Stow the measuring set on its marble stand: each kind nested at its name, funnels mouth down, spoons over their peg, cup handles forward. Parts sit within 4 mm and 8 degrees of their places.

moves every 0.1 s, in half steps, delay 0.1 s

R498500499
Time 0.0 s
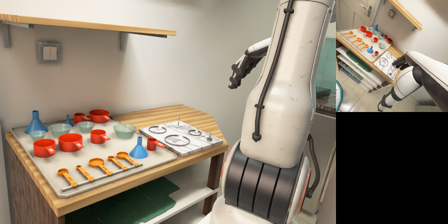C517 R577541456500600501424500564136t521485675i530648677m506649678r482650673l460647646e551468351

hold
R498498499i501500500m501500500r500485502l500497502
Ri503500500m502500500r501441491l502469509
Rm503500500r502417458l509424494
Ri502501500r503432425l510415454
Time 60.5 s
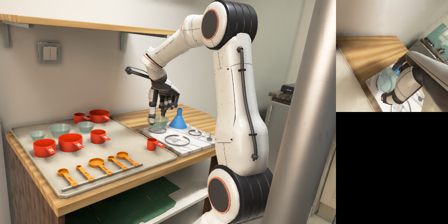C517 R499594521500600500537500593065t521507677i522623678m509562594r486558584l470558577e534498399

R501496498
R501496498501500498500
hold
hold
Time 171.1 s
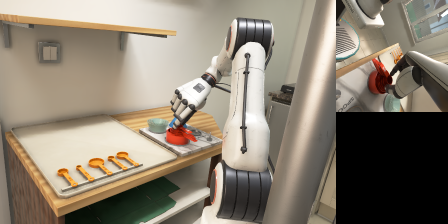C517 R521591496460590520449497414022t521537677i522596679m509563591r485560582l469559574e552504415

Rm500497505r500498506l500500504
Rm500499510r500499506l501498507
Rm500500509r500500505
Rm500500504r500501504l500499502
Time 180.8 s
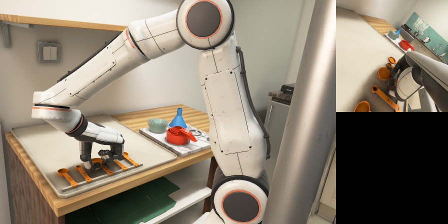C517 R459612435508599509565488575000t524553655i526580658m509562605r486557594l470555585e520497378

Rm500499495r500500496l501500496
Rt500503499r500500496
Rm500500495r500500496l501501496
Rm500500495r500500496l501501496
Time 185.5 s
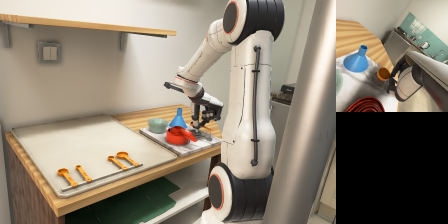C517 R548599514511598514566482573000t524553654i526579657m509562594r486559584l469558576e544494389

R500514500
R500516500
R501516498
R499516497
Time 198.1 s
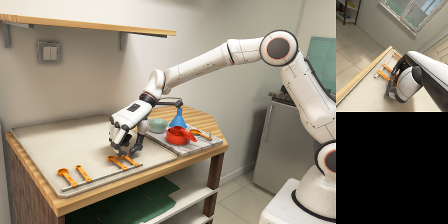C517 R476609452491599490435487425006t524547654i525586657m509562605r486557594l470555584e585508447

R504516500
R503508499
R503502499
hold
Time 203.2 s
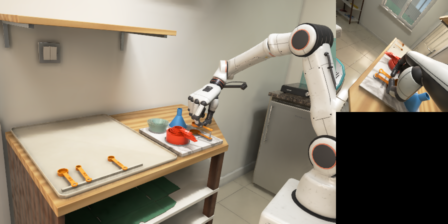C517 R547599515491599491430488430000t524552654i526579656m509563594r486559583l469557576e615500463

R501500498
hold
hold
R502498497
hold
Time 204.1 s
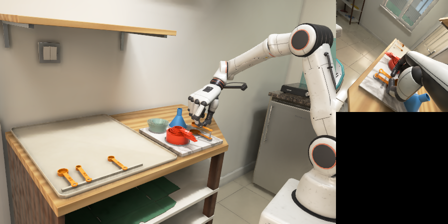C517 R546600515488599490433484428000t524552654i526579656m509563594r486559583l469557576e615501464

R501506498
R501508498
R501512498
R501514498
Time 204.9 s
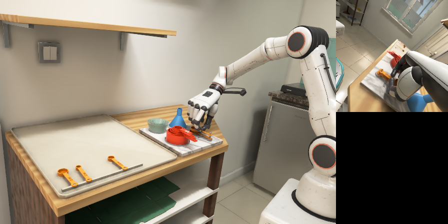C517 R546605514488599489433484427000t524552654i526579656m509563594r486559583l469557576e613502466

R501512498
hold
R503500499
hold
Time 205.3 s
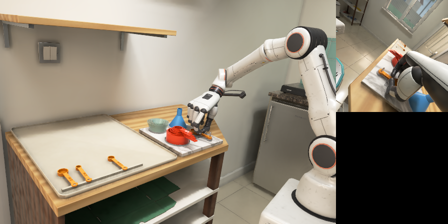C517 R546607514488599489433484427000t524552654i526579656m509563594r486559583l469557576e613503466

hold
hold
Ri500499500
Rt499500500i500499500
Rt500499500i500501500
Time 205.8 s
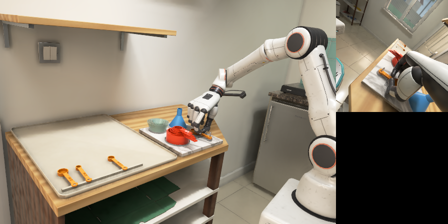C517 R546607514488599489433484427000t524553654i526579656m509563594r486559583l469557576e613503466

Rt500498500i500502499
Rt500497500i499503500
Rt500496500i499503500
Rt500496500i499505500m500500503r500499503l500499502
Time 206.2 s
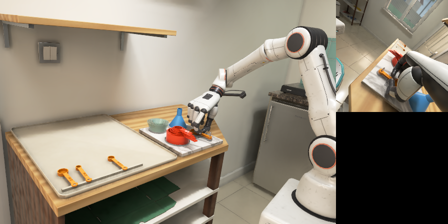C517 R546607514488599489433484427000t524551654i526581656m509563594r486559583l469557576e613503466

Rr500498507l501498506
Ri500503500m500500503
Rm499500503r500499506l501499505
Rm499500503r500500503
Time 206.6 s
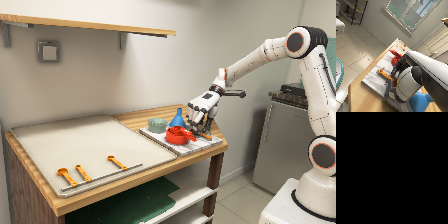C517 R546607514488599489433484427006t524547654i525586656m509563597r486557590l470555581e613503466

Rm500500503r500500503l500500502
Rm500500503
Rm500500503
R501494498m500500503
R501484498m500500503
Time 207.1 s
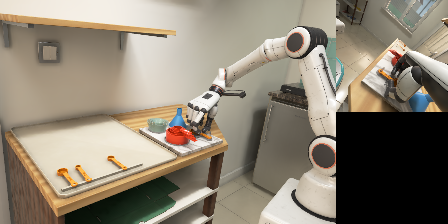C517 R546607514488599489433484427007t524546654i525587656m509563602r486557594l469555584e613503466

R495464492
R482438483m500499502
R467428469
R454436457
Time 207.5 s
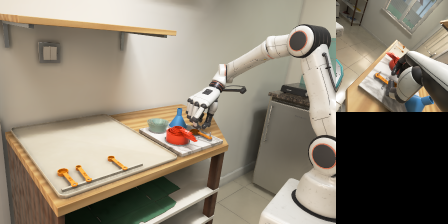C517 R544600513488599489433484427007t524546654i525587656m509562605r486557594l469555584e614501463

R455454458
R471476471
R486492485
hold
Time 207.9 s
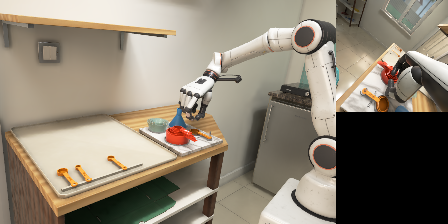C517 R536590505488599490433485427006t524547654i525587656m509561605r486557594l469555584e613498457

hold
hold
hold
hold
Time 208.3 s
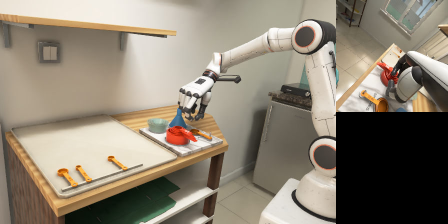C517 R535590504488599489433484427006t524547654i525587656m509561605r486557594l469555584e613498457

R503496499
R501492498
R500490500
R500492500
R503496499
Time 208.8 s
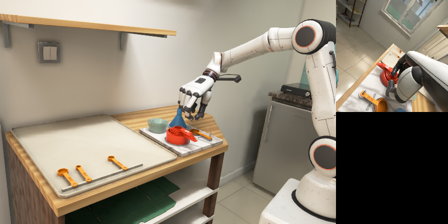C517 R535588504488599489433484427006t524547654i525587656m509561605r486557594l469555584e613498456

hold
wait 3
Re497492505
Re496482507
Re495476509
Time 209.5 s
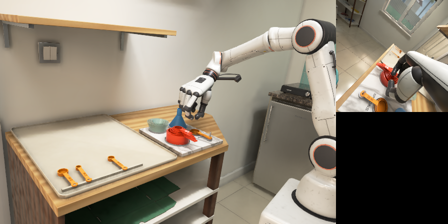C517 R535588504488599489433484427006t524547654i525587656m509561605r486557594l469555584e613497457

Re496478507
R501498498e497482505
hold
hold
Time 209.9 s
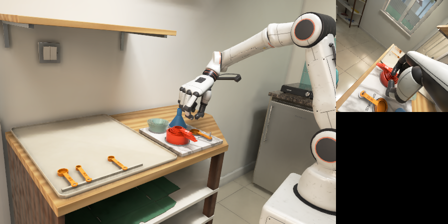C517 R535588504488599489433484427006t524547654i525587656m509561605r486557594l469555584e612493458

hold
hold
hold
hold
B501505500
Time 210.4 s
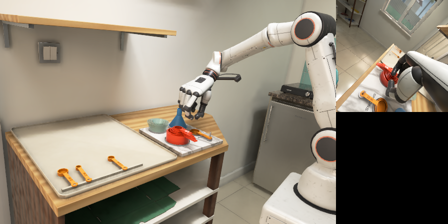C517 R535588505488599489433484427006t524547654i525587656m509561605r486557594l469555584e612492458

B502516500
B504530500
B505543500
B506552500
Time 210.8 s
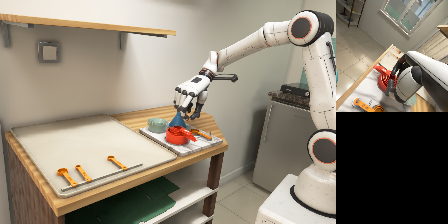C517 R528588499487599489433483427006t524547654i525587656m509561605r486557594l469555584e608492454

B507558500
B508560500
B507560500
B507557500
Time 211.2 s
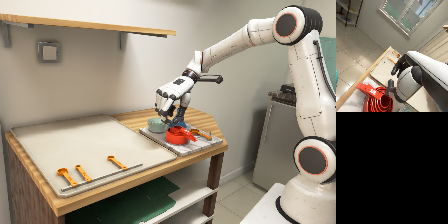C517 R507588479488599489433484427006t524547654i525587656m509561605r486557594l469555584e585492432

B506551500
B505541500
B504530500
B502516500
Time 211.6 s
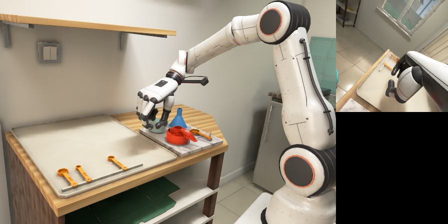C517 R493588466488599490433484427006t524547654i525587656m509561605r486557594l469555584e571492420

hold
hold
hold
hold
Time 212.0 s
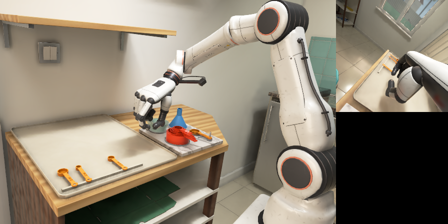C517 R493588466488599489433484427006t524547654i525587656m509561605r486557594l469555584e571492419

R499492497500502500500
R499484495500508500500t501502499i500498499m500500499r500500499l501500499
R492482486500520500500t501501500i500499500m500501500r500500501l501500500
R484486476500534500500t501502500i500499500m500500499r500500499l501500499
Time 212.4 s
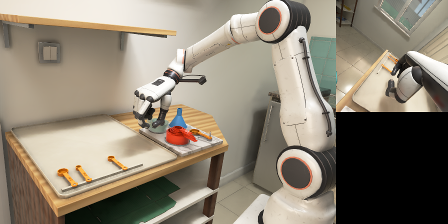C517 R492586465488599489430484430005t524547654i525586656m509561605r486557593l470555584e571492418

R474492469502548501500t500502500i500498500m500500496r500500496l501501497
R467496462503558499500t500502499i500498499
R464496455503564499500t500499500i500500501m500500502r500500502l500500502
R464496455503568502500m500500503r500500503l500500503
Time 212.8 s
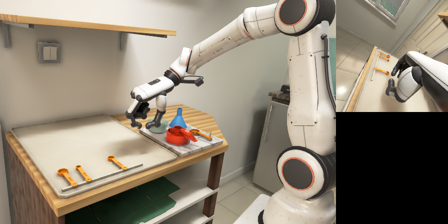C517 R486585458487599494409486461002t525549654i526584656m509562601r486557590l470556581e577486406

R468496460503562502500m500500503r500500503
R469498461503558502500l500500501
R473498468503550502500m500500501
R480496474503538502500
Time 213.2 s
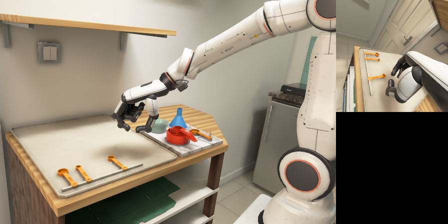C517 R478585451487599501401487505004t525548654i526585657m509561605r486557594l470556585e587483390

R485496482503528502500
R486498485501526503500
R486498485502526501500
R487498483502524501500
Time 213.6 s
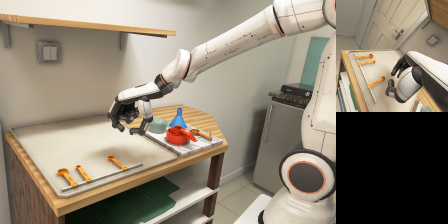C517 R475585447487599504405486527005t525548654i526585657m509561605r486557594l469556585e591483385

R488498486502520501500
R491498488502518501500
R491498488500516500500
R489498487500516500500
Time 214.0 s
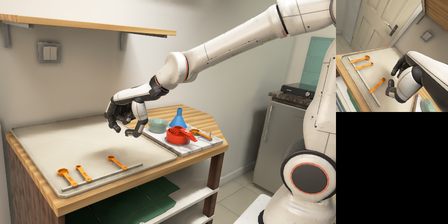C517 R472585444487599507410486541005t525548654i526585657m509561605r486557594l469556585e593483384

R490498489500518500500
R490498489500518500500
R490498489500518500500
R488498488500520500500
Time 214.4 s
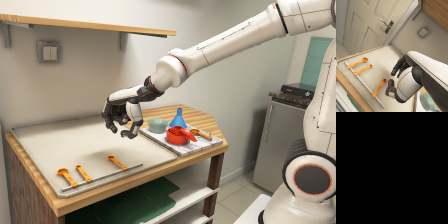C517 R470585442489599508416486552005t525548654i526585657m509561605r486557594l469556585e593483384

R487498487500524500500
R484498484500528500500
R484498484502530501500
R482498483502532501500
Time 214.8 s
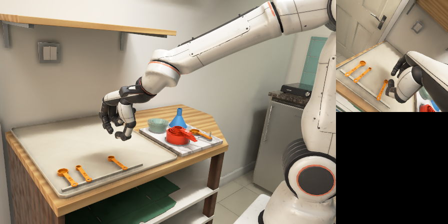C517 R466585438490599510429486569005t525548654i526585657m509561605r486557594l469556585e589483386

R473498475500544500500
R464500467499558497500
R458500461499566497500
R459500460500566500500
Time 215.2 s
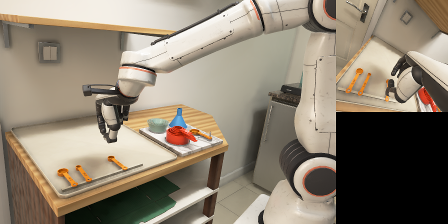C517 R460585433494599512456487589005t525548654i526585657m509561605r486557594l469556585e580484387

R459500460500568500500
R461504461499566497500
R461516461497566498500
R461528461497568498500
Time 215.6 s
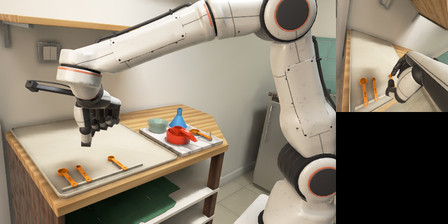C517 R451585424499599514505486599005t525548654i526585657m509561605r486557594l469556585e556490385

R462546462497564498500
R466562464498560499500
R472570469498552499500
R477568475496542500500
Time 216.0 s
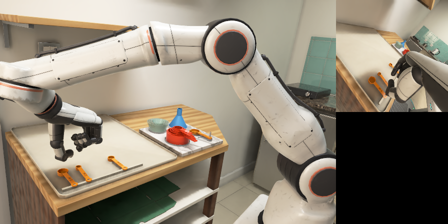C517 R442597415506599512554486583005t525548654i526585657m509561605r486557594l469556585e526513382

R486550485496528500500
R493528491497514501500
R499510497497506501500
R503502499
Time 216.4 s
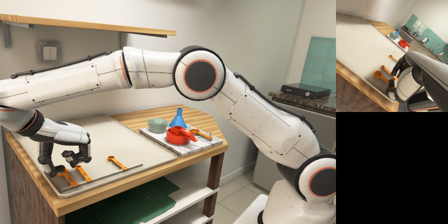C517 R440604413508599510565487575005t525548654i526585657m509561605r486557594l469556585e518522382

hold
hold
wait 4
R503498502
hold
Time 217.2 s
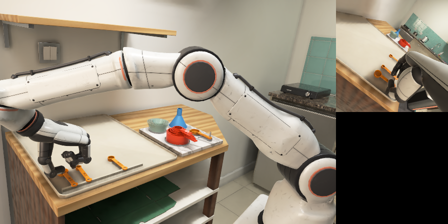C517 R440604413508599509565488575005t525548654i526585657m509561605r486557594l469556585e518522382

hold
R501500505
R499504509
R494514515
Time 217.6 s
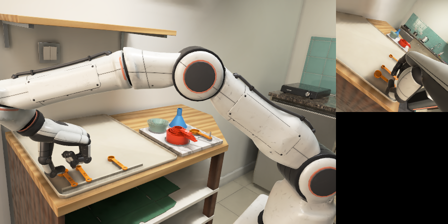C517 R440605413508599509565488575005t525548654i526585657m509561605r486557594l469556585e518522382

R493524517
R496530514501500498500
R500528504
R502518501
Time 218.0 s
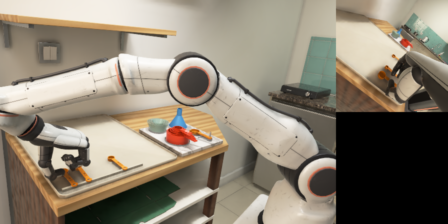C517 R438611417509599510565487575005t525548654i526585657m509561605r486557594l469556585e515527384

R503508499
hold
hold
Rt500503501i500497500
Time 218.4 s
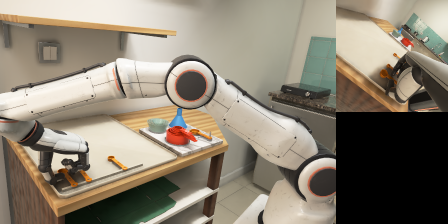C517 R438612417508599510565487575004t525548654i526585657m509561605r486557594l469556585e515527383

Rt500505501i500495500
Rt500505500i501494499
R504500500500500500500t500504500i501494500
Rt500504500i501495500
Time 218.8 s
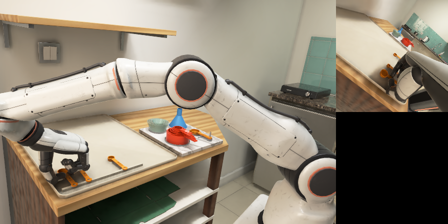C517 R438612416508599509565487575000t525552655i526580657m509561605r486557594l469556585e515527383

Rt500499499i500500499
Rt500502498i500498498m500500498r500500498l501500498
Rm500500495r500500496l501501496
Ri500497499r500500496
